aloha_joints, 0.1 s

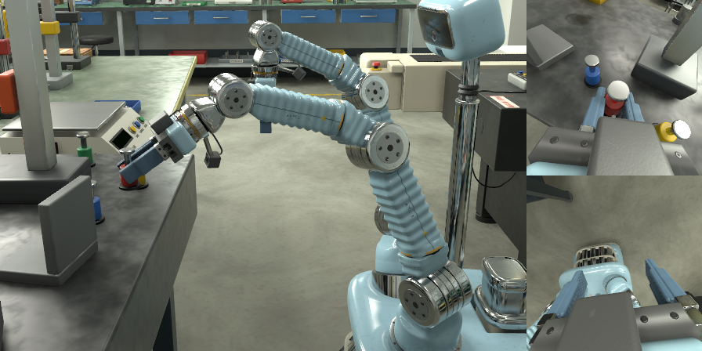R joints -19 12 8 60 -22 115 19, 424 -203 9, 0 0 -100, 0 -100 0, 94. L joints 127 -30 98 59 13 48 -1, 651 352 68, 80 29 -53, 34 -94 0, 29. Torso joints 136. Camera 378 1406 423, 3 -94 -33, -100 -3 -1
[2.208, -0.521, 1.710, 1.037, 0.226, 0.845, -0.015, 0.31, -0.325, 0.214, 0.146, 1.051, -0.380, 2.014, 0.331, 1.00, 0.136]

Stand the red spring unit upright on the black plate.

[2.183, -0.527, 1.689, 0.905, 0.218, 0.983, 0.015, 0.00, -0.324, 0.214, 0.146, 1.052, -0.380, 2.013, 0.331, 1.00, 0.136]
